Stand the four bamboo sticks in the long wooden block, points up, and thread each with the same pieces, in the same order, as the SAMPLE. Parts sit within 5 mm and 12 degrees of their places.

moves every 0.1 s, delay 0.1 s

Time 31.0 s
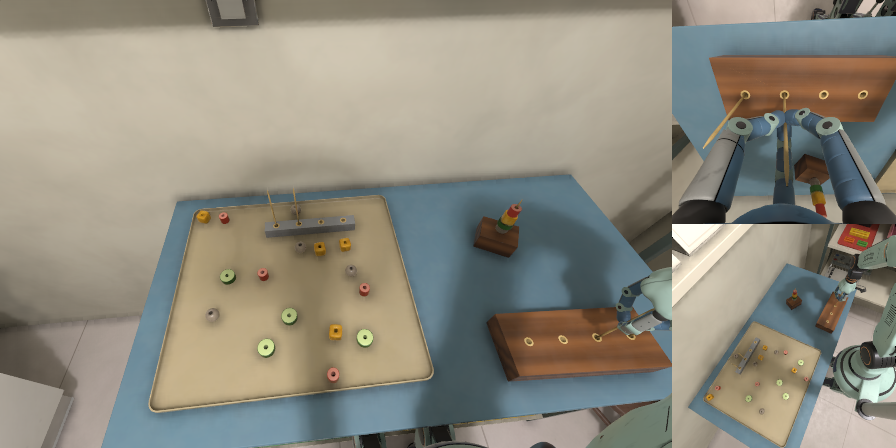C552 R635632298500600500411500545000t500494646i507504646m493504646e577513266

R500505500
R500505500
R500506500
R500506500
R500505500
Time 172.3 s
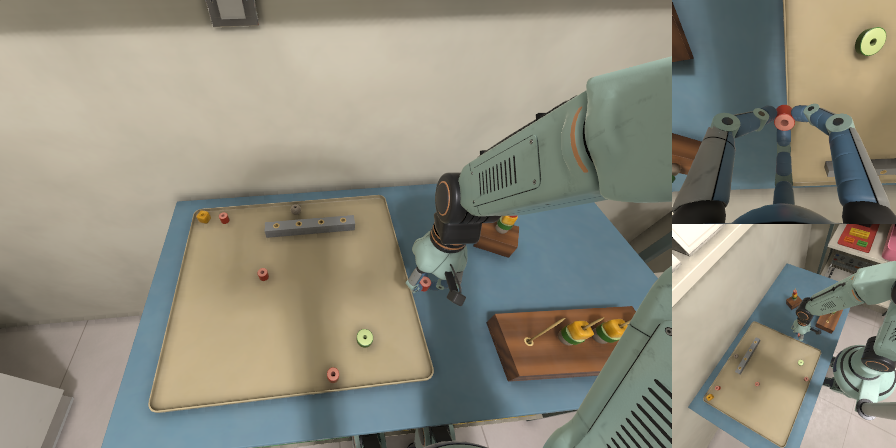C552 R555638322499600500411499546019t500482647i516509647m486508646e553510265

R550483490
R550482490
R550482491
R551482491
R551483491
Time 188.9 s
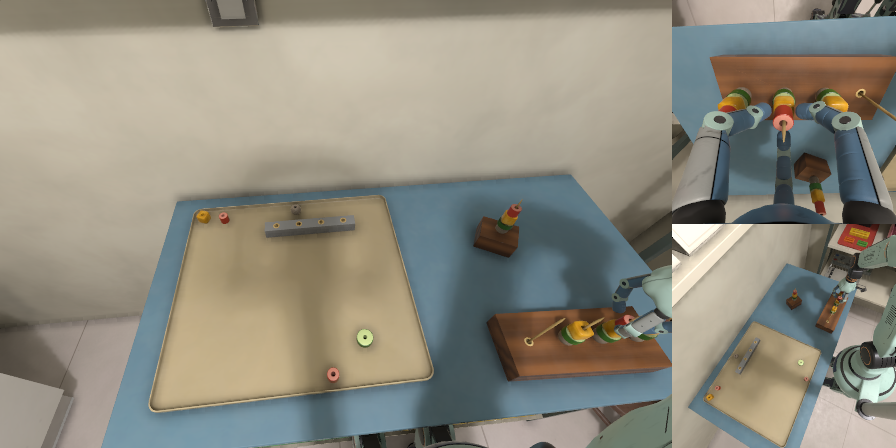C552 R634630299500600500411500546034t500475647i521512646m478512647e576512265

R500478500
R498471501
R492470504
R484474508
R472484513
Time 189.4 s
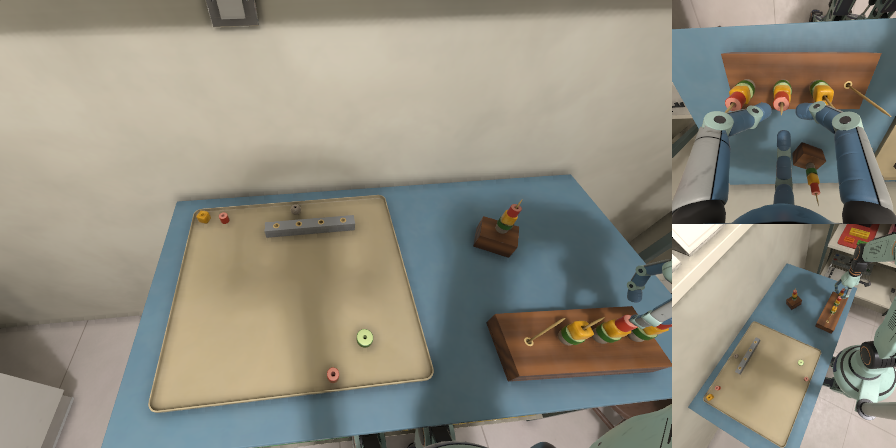C552 R632617300500600500411500546034t500475647i521512646m478512647e567509260

R461493516
R454500517499500500500
R450503516
R449506513500500500500
R448509510500500500500
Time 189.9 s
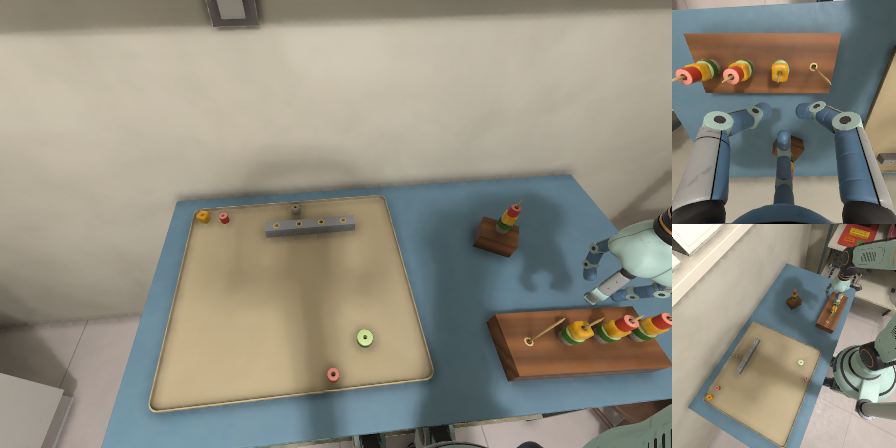C552 R612615307501600499411502546034t500475647i521512646m478512647e558507256

R448511507
R449514504
R449515502500500501500
R448515499
R448515496499500500500
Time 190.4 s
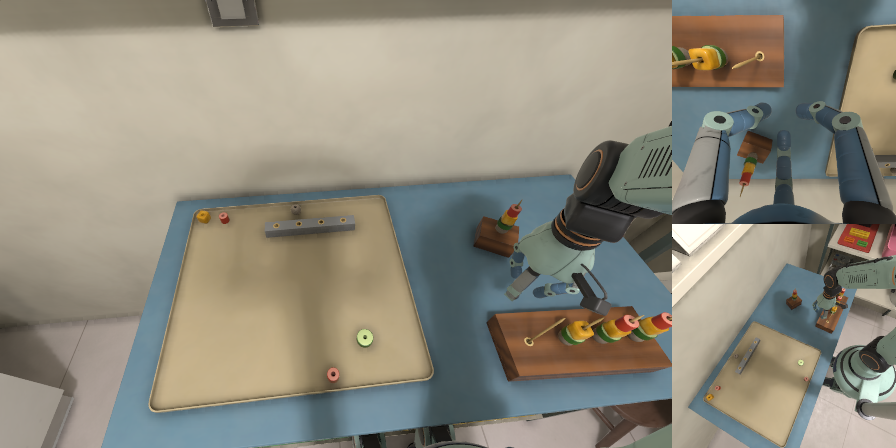C552 R581622311503600498411503546034t500475647i521512646m478512647e553506249

R449515494
R449515492
R449515489
R450515487500500501500
R450514485
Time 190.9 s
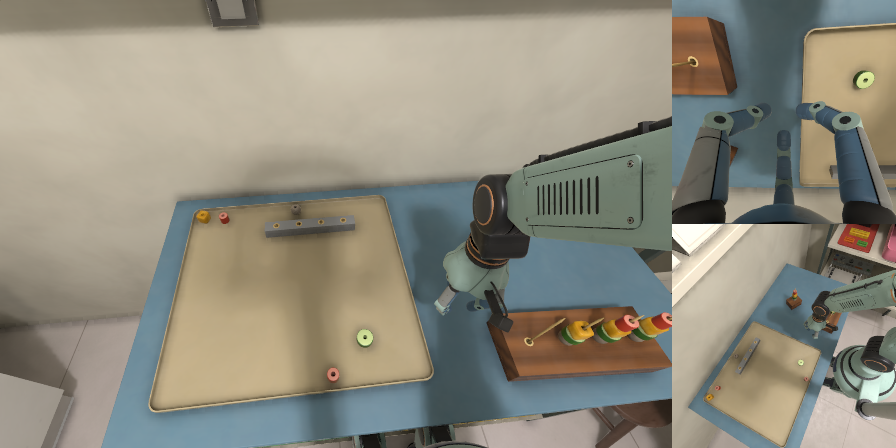C552 R556629308504600497411505546034t500475647i521512646m478512647e553505248

R450514483499500501500
R452514481
R452514480
R453513478499500501500
R453513476
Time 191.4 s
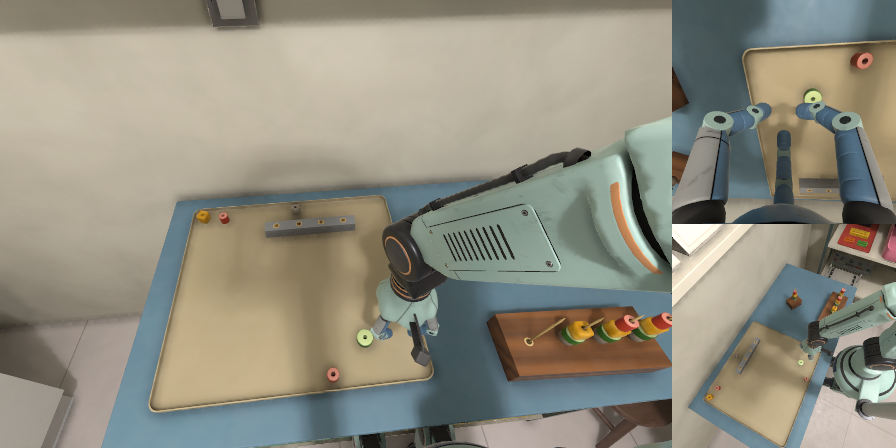C552 R526637297505600497411506546034t500475647i521512646m478512647e551507254

R454513476
R458512476499500501500
R464510479
R473508484
R483505490
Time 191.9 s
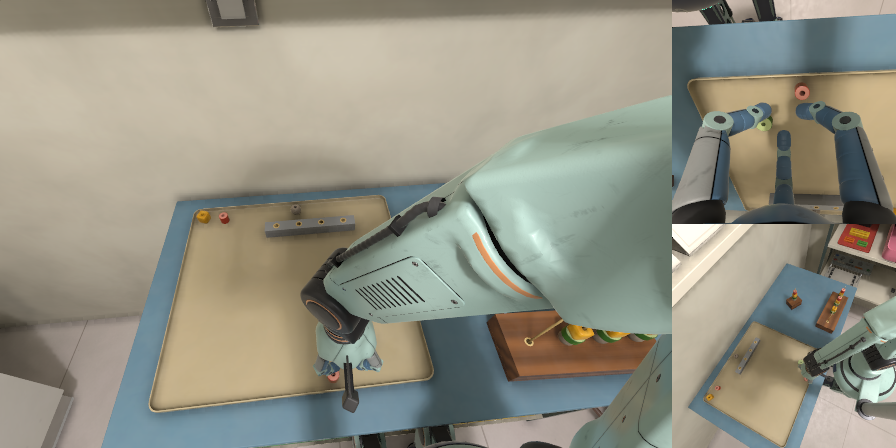C552 R506643286505600496411506546034t500475647i521512646m478512647e543509260

R492502495
hold
hold
hold
hold
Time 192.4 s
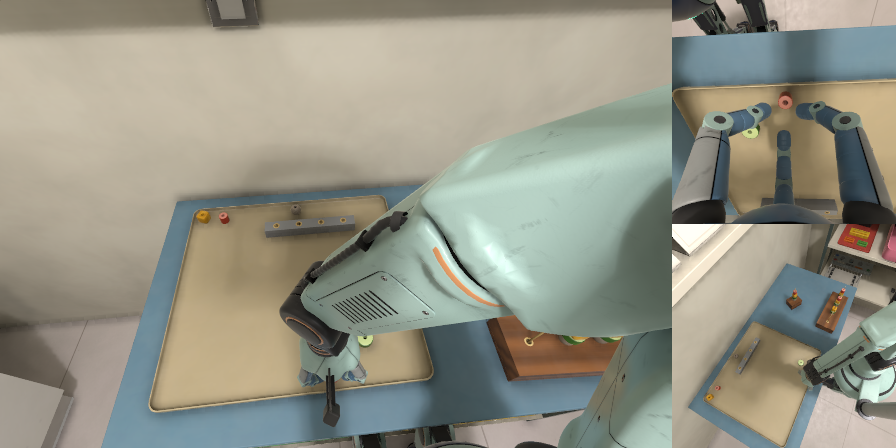C552 R501644283504600496411506546034t500475647i521512646m478512647e540510261

hold
hold
R500507501
R500514501
R501523501
R501529501
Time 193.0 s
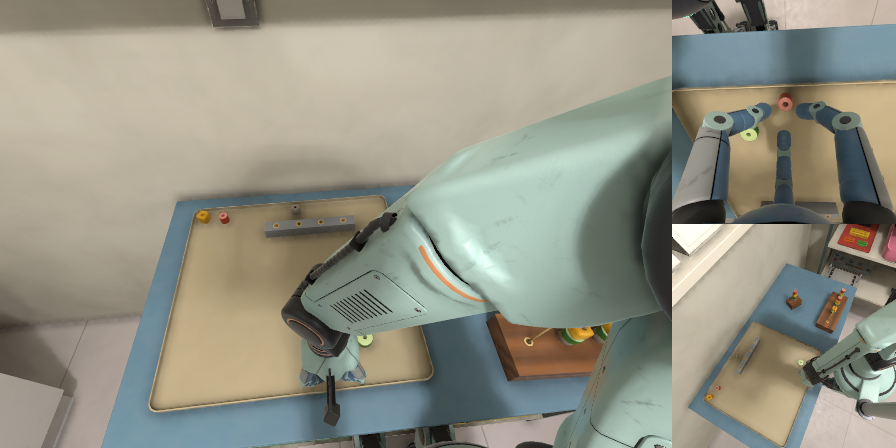C552 R501648284504600496411506546034t500475647i521512646m478512647e536512265

R500526501
R500518500t500506499i495497500m505497500
R500510500i491495500m509495500
R500505500t500506500i494497500m506496500
R500502500t500505500i496498500m505497500
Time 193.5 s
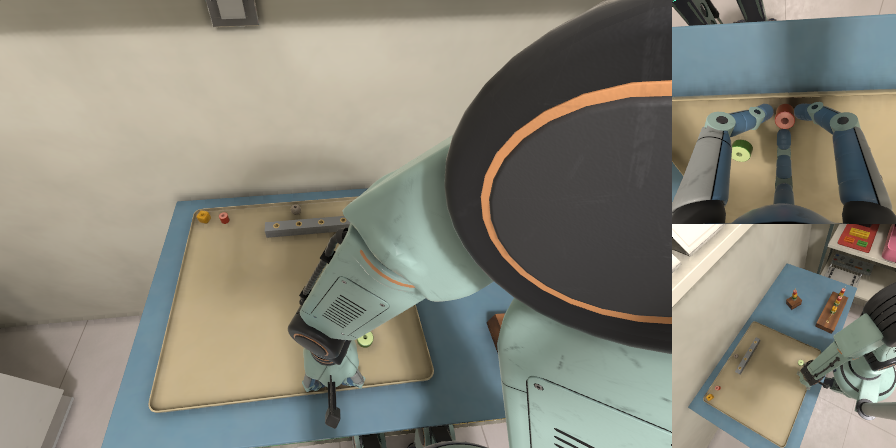C552 R501659284504600496411506546026t500479646i518510647m482511647e529516271

Ri499500500m501500500
Rt500502499i495497498m505497498
Rt500503498i493496497m507496497
R500500500
R500494500
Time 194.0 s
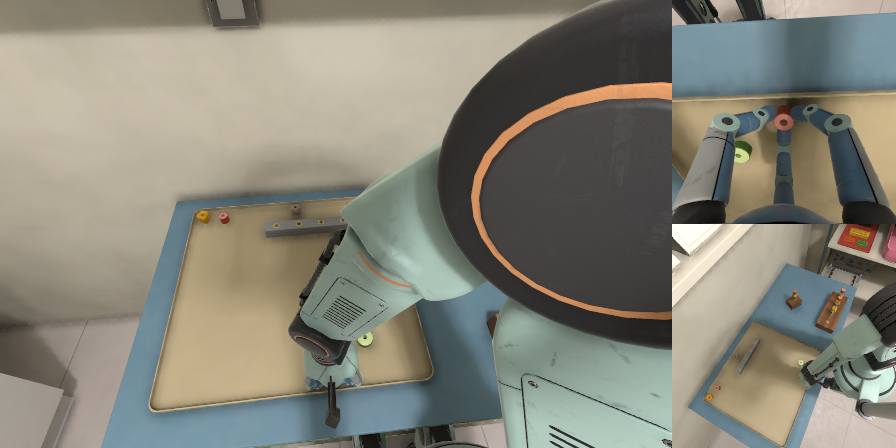C552 R501659284504600496411505546019t500481647i515508647m485508647e529516271

R501488500m506497497
R503482502
R508478505
R515477509
R523478514
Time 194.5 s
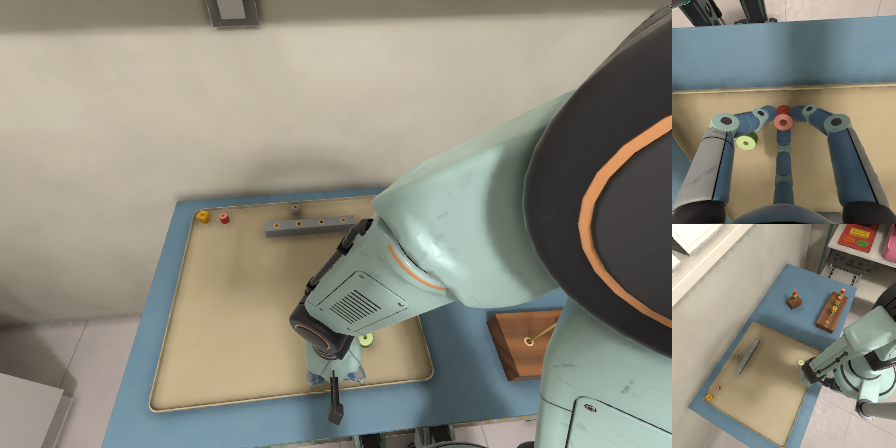C552 R503652285504600496411505546019t500481646i515508647m485508647e535512266

R533480519
R541482523
R545483523
R546483522
R546483520
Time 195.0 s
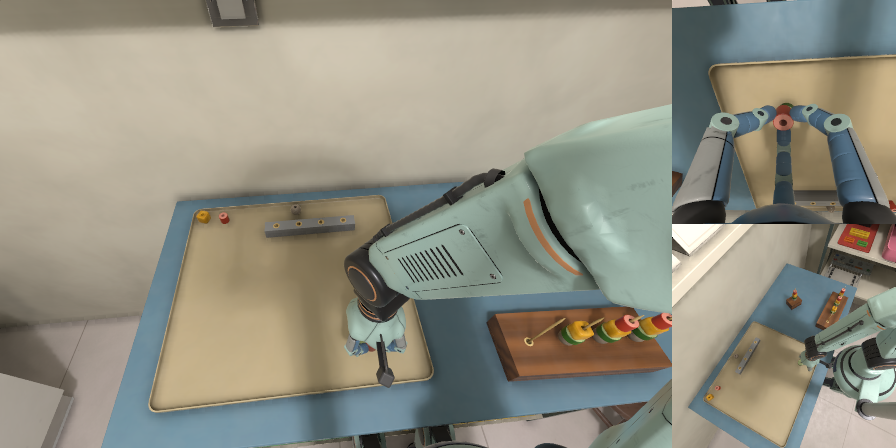C552 R522641295503600495411505546019t500481646i515508647m485508647e549507257

R547482518
R548482516
R549482515
R550482513
R549482510
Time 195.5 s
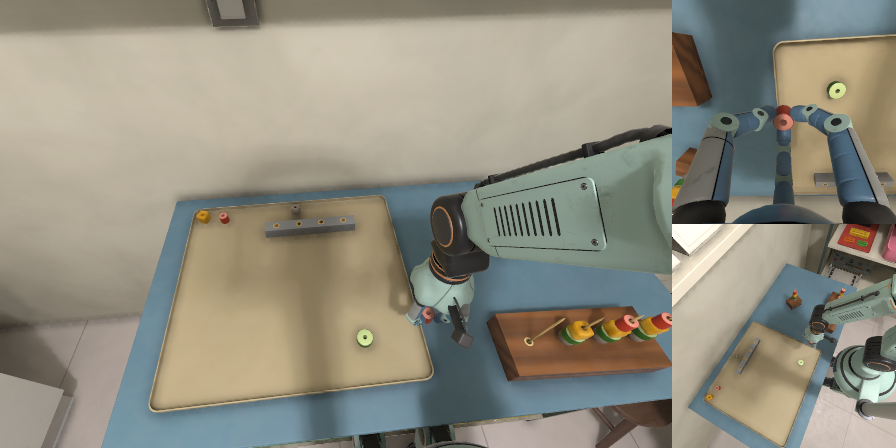C552 R548631304503600495411504546019t500481646i515508647m485508647e554505248

R549481508
R550481505
R551481503
R551481501
R551483498
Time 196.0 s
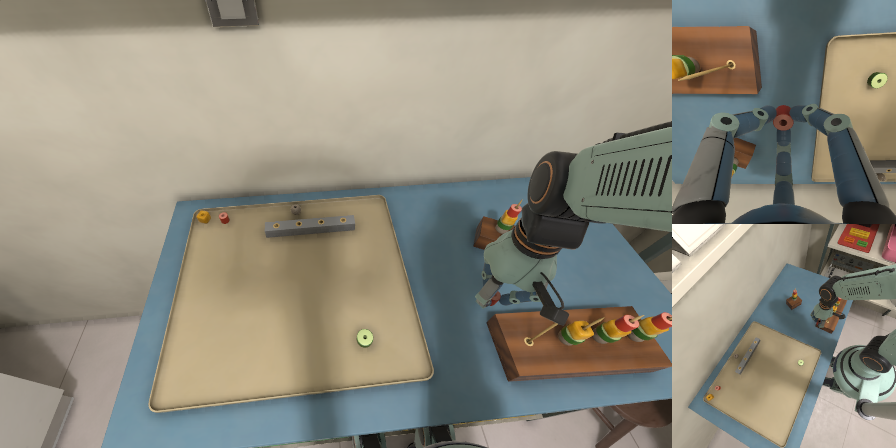C552 R578619308503600496411504546019t500481646i515508647m485508647e551505245

R551485495
R552488492
R552492490
R549495489
R542496489
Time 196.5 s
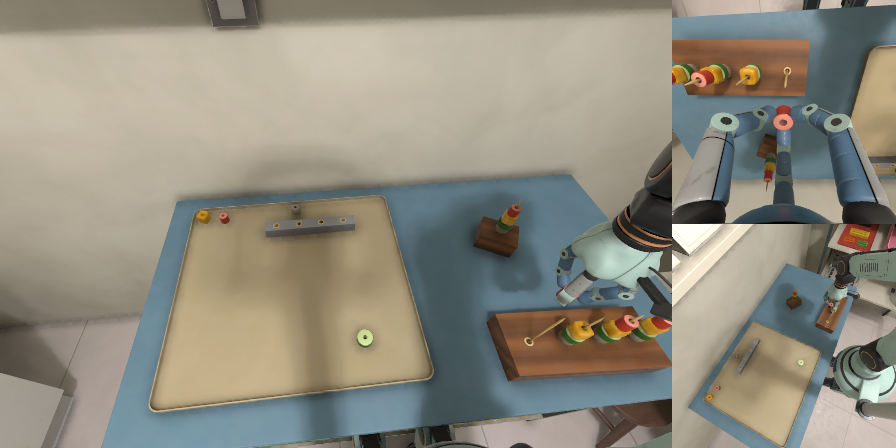C552 R603613304503600496411504546019t500481646i515508647m485508647e553506249

R531498491
R520499494
R509500497i493498497
hold
R500500500
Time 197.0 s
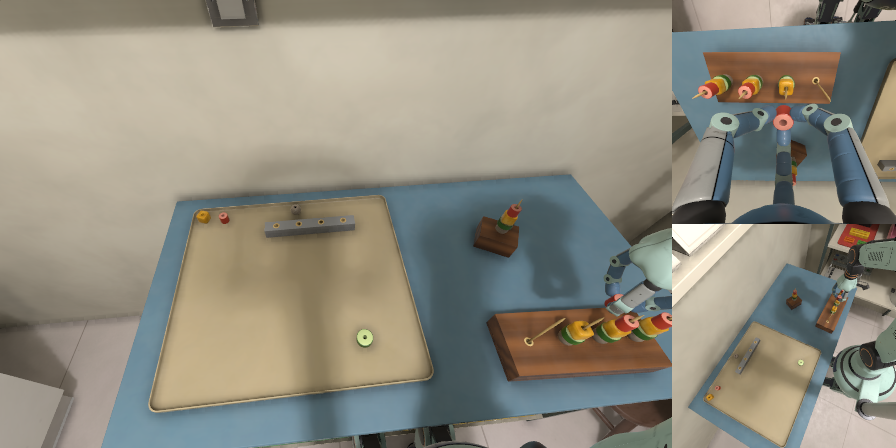C552 R617612300504600496411505545019t500481646i515508647m485508647e557506253

hold
hold
hold
hold
R499505498
R499509496
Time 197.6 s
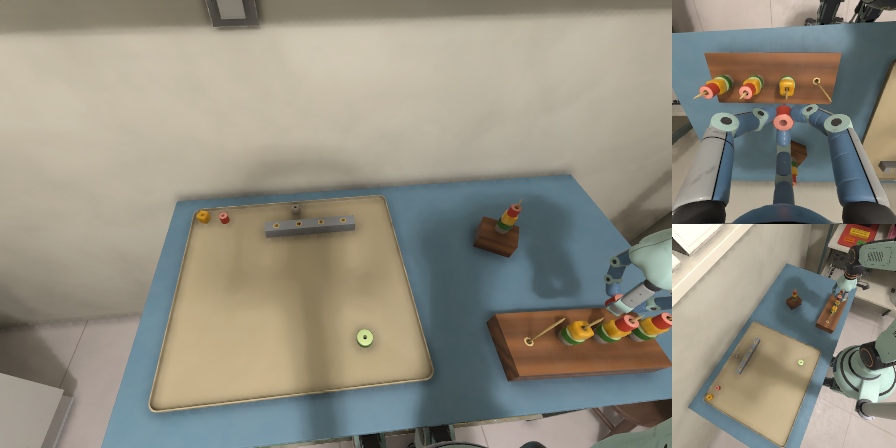C552 R617612299504600496411506546019t500481646i514508647m485508647e557506253

R499512495
R499513495
R499512497
R500511499
R500513500
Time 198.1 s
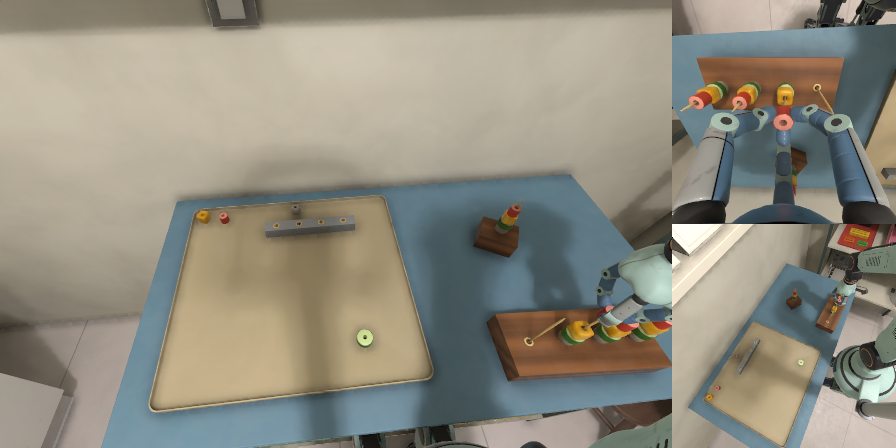C552 R616618298504600496411506545019t500481646i514508647m485508647e558507255

R500516500
R500520500
R500522500i496498498m505499498
R500518500t500501499i499499499m502499499
R500512500t500499500i501501500m499500500
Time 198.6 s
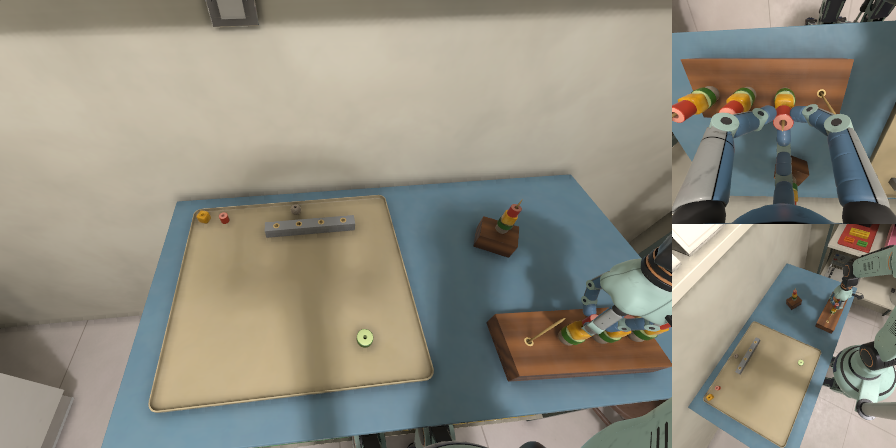C552 R617629298504600495411506546019t500481646i515508647m485509647e564508260

R500506500t500496500i503502500m497501500
R500502500t500495500i504503500m495502500
Rt500494500i506504500m493504500
Rt500497500m495503500
R500499500m498502500
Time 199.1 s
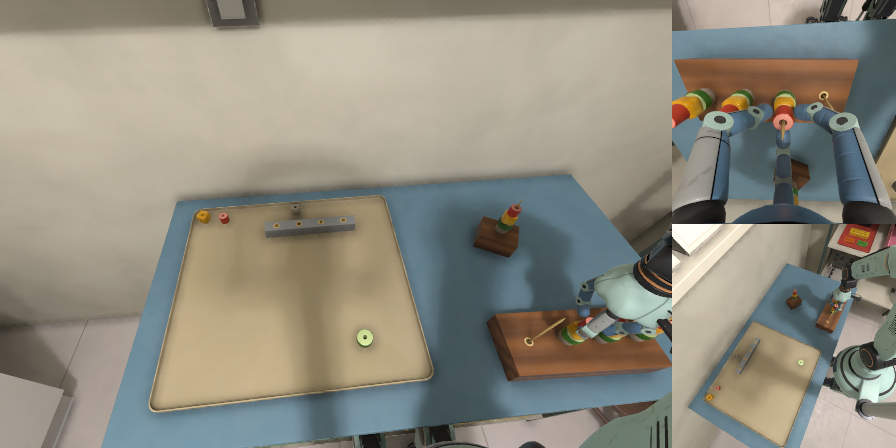C552 R617631298504600496411506546031t500475646i520511647m479511647e564509261

R500496500i501500500
R500491500
R500482500
R500475500
R500472500
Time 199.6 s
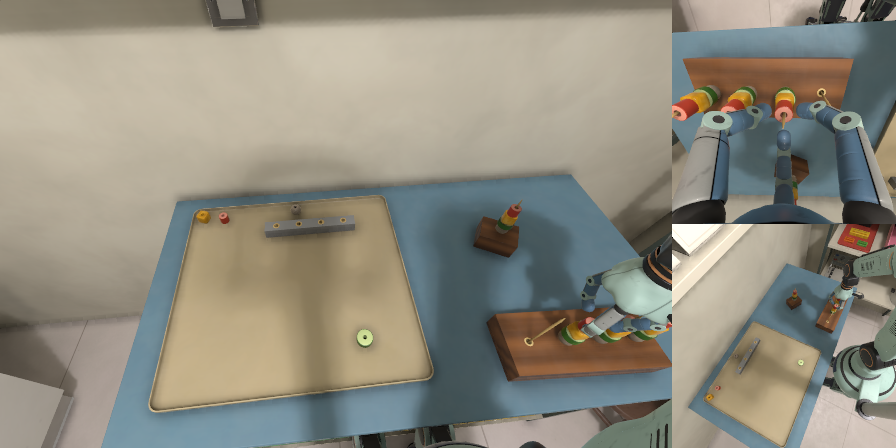C552 R616625298504600496411506545034t500475646i522512647m478512647e562508258

R500473500
R501480500
R501487500
hold
R500499501
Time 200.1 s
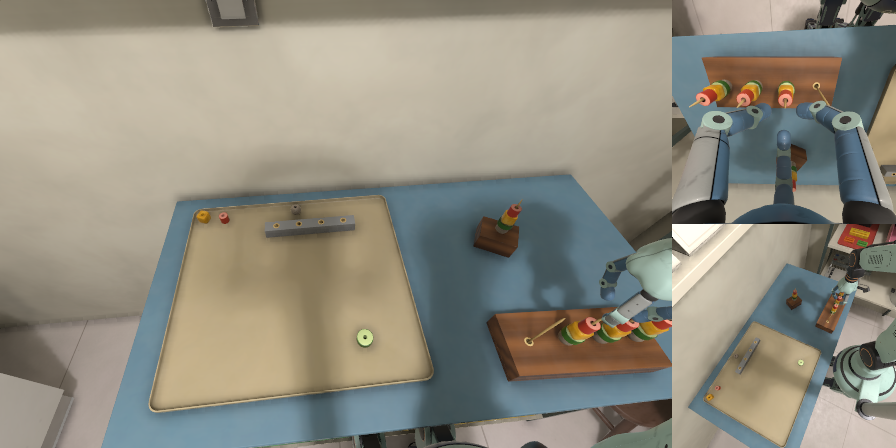C552 R617614298504600496411506546034t500475646i522512647m478512647e557506253

hold
hold
hold
B500502500
B500506500
B500511500
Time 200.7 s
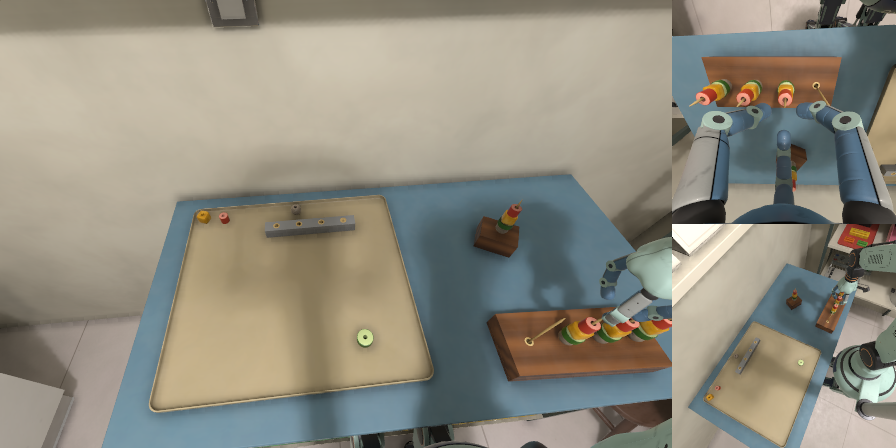C552 R617614298504600496411506546034t500475646i522512647m478512647e557506253

B500515500
B500519500
B500523500
B501527500
B501529500
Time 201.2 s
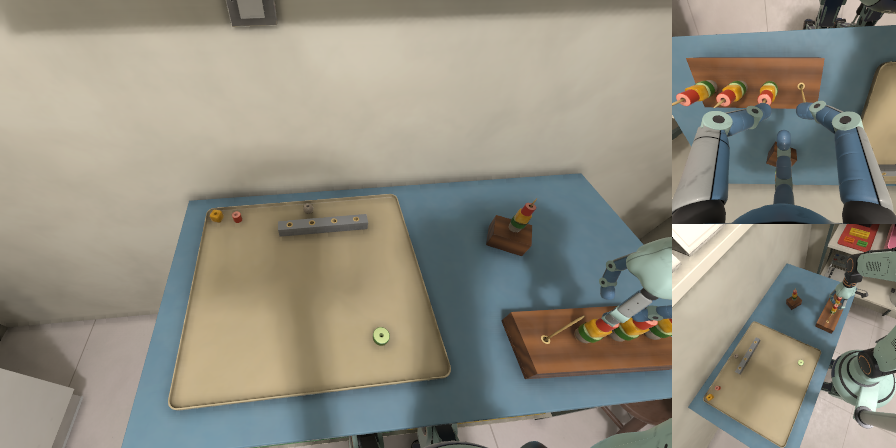C552 R617614298504600496411506546034t500475646i522512647m478512647e557506253

R499499500 B500532500
B500534500
B501536501
B501537501
B500537500
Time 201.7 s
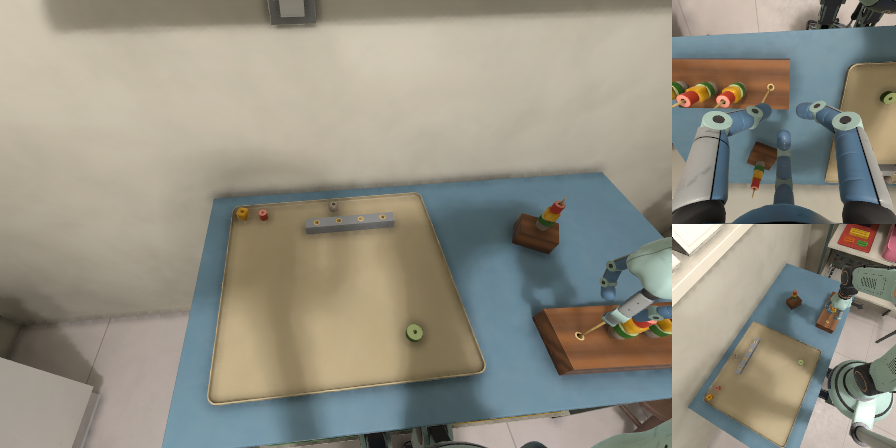C552 R617614298504600496411506546034t500475646i522512647m478512647e559506253

B500537500
B501537500
B501536500
B500534500
B500532500
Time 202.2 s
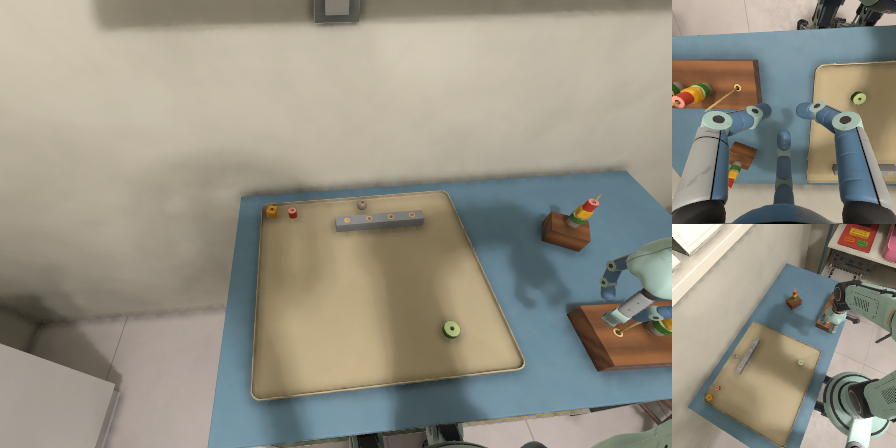C552 R617614298504600495411506546034t500475646i522512647m478512647e559506253

B500531500
B501528500
B501524500
B500520500
B500516500
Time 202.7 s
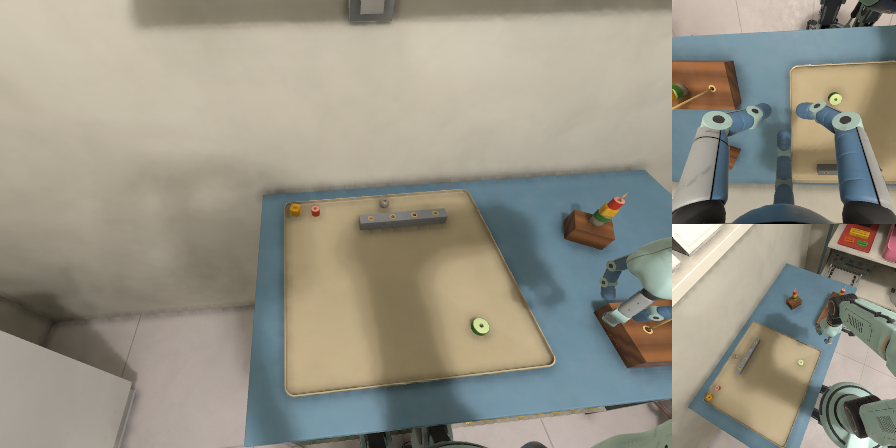C552 R617614298504600496411506546034t500475646i522512647m478512647e558506253

B500512500
B500508500
hold
hold
hold
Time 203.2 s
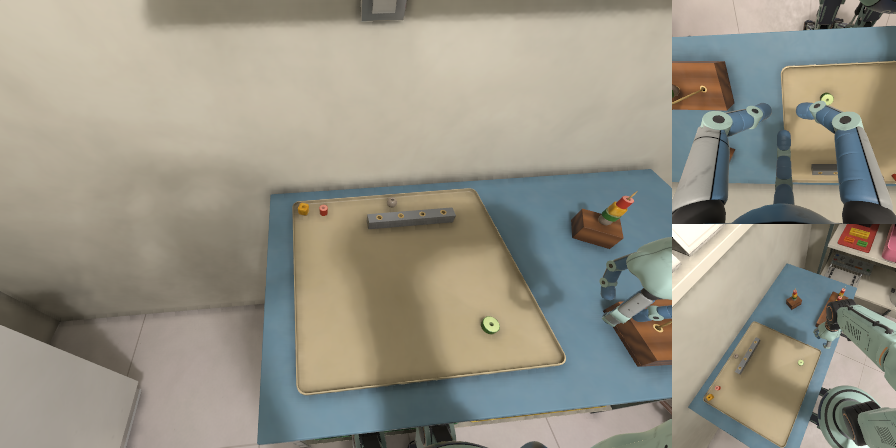C552 R617614298504600496411506546034t500475646i522512647m478512647e557506253

hold
hold
hold
hold
R497501505500501500500t500499500i501501500m499501500
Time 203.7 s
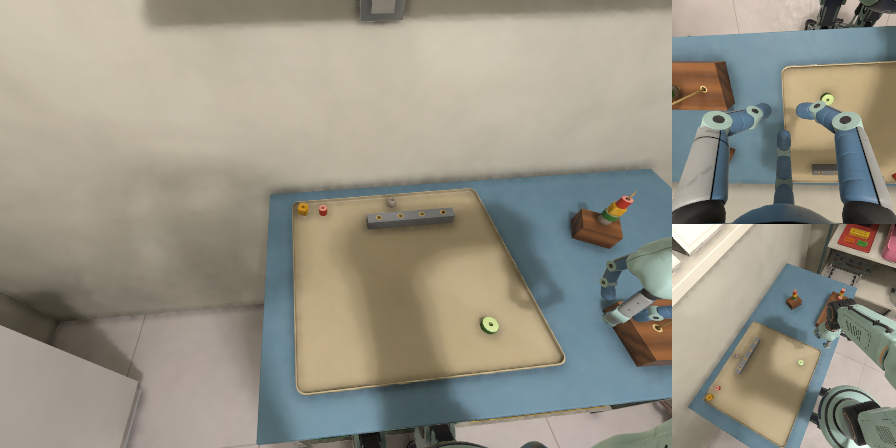C552 R617614298504600496411506546034t500475646i522512647m478512647e557506253

R492503511500503500500
R485507520500506500500
R479510529501508500500t500499500
R474511536501509500500
R471512540501510501500
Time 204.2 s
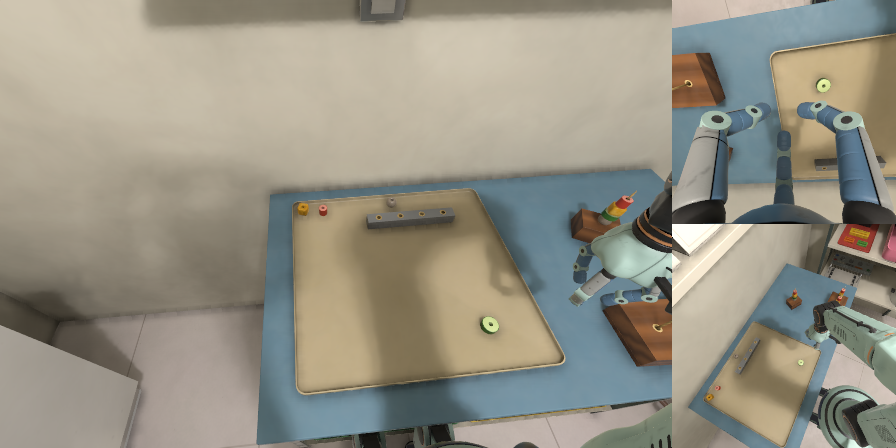C552 R609617308504600495416506554036t500474646i523513647m477513647e558507256

R470512542501511501500
R470513542502512501500
R470513541502512501500
R470513541502511501500
R470513542502511501500
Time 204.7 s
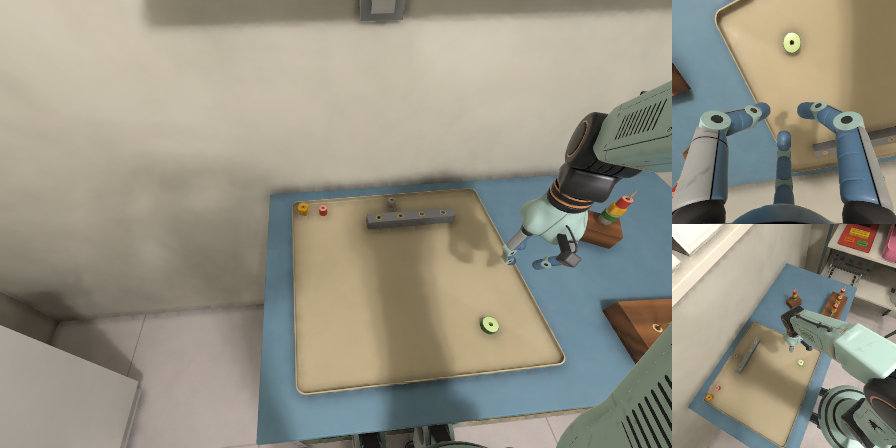C552 R591625333503600496431505572037t500473646i523513647m477513647e561512270

R470512541501511500500
R470512542501511500500
R470513542502511501500
R470513542502511501500
R470513542502511501500
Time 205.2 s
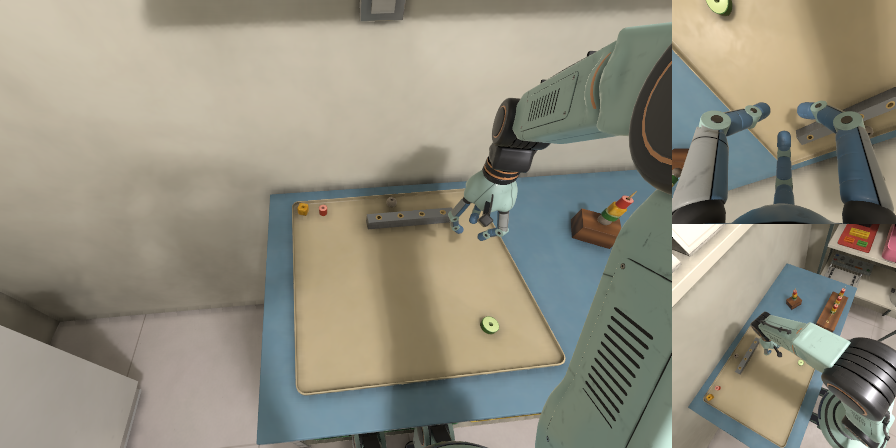C552 R576631353502600497445504584037t500473646i523513647m477513647e560519283

R470513542502511501500
R470513541502512501500
R470513542502512501500
R470513543501511500500
R470513542501511500500
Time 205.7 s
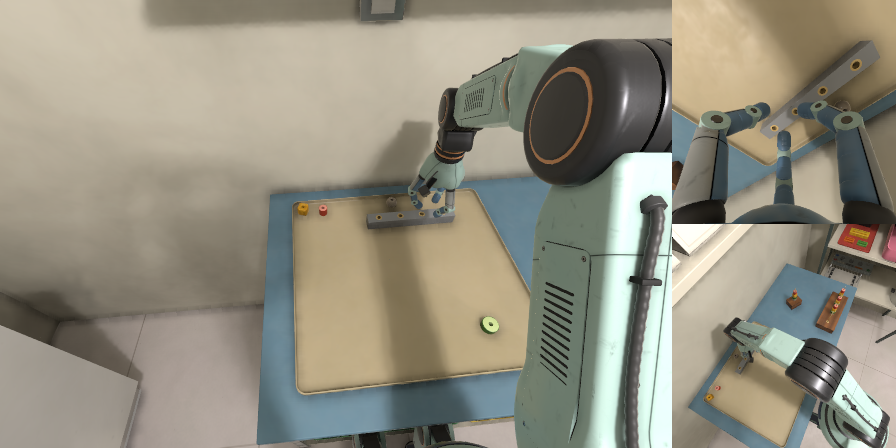C552 R559638378501600498466502594037t500473646i523513647m477513647e555535303

R470513542502511501500
R473512539502510501500
R476511534502509500500
R484508524502507500500
R490505515501504501500
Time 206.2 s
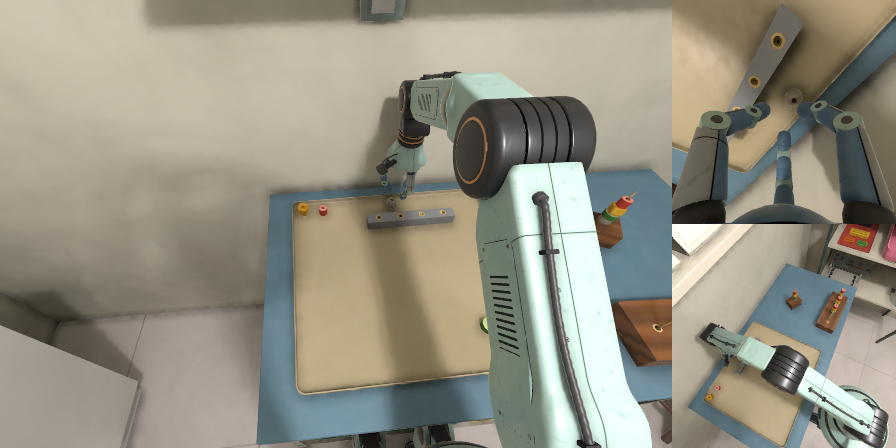C552 R545644397501600499483501599037t500473646i523513647m477513647e549552316

R496502507
hold
R500499500501500500500
hold
R500500500
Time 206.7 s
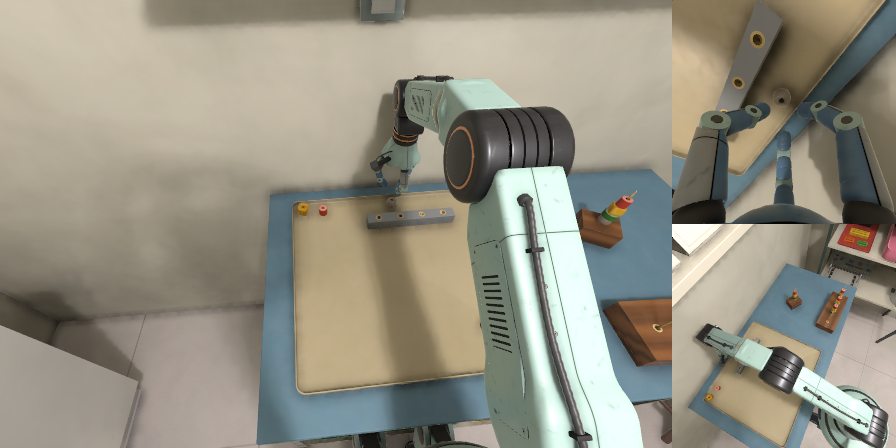C552 R544645399500600500485500599037t500473646i523513647m477513647e549554317

hold
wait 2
R500502500500498500500
R500504499500496500500
R500508498500494500500
R501511498500491500500
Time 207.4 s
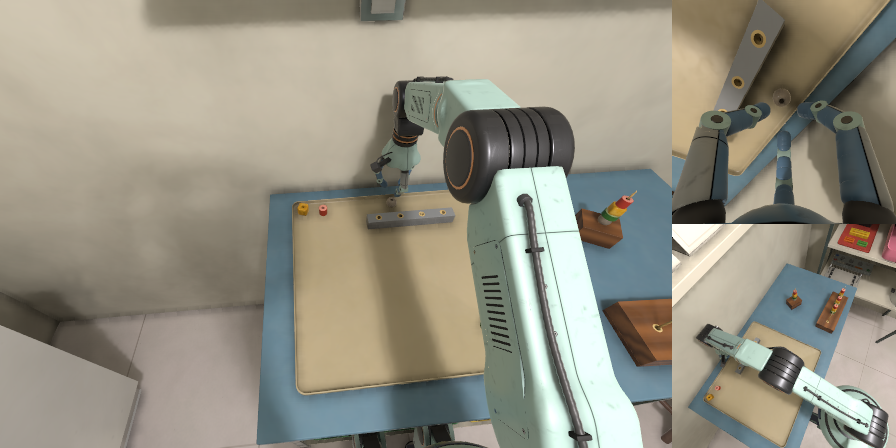C552 R544646399500600500482500598037t500473646i523513647m477513647e549554317

R501513498500489500500
R501514498500489500500
R500518498500493500500
R500520499500497500500
R500518500
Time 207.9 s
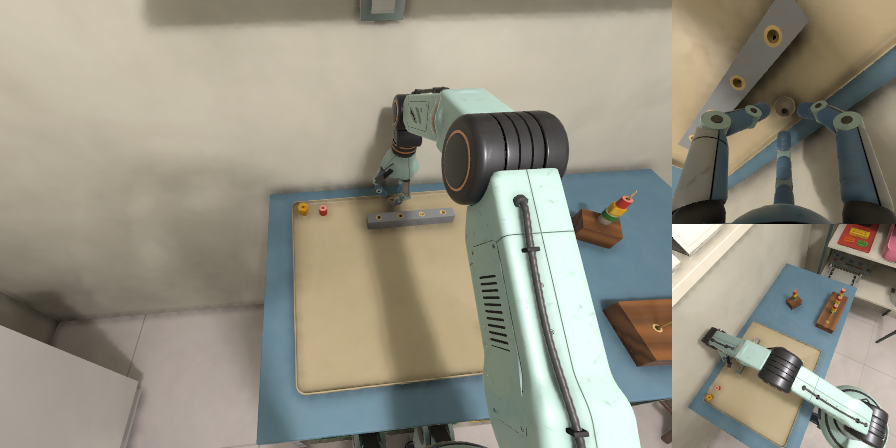C552 R544654397500600500465500594037t500473646i523513647m477513647e549557319

R500513500t500504500i495497500m505497500
R500508500
R500504500t500504501m505497500
R500502500t500504500i496498499m504498499
Rt500505500
